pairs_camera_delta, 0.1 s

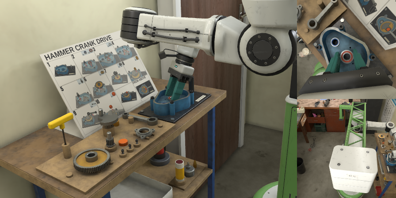R 88 -14 1233, -31 93 21, -39 -33 86, 41. Base. Camera 1376, -7 -92 -38

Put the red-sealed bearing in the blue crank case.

position x=+0 y=+2 z=+1 grip=+10 | base forward=+0 left=+0 turn_left=+0.0
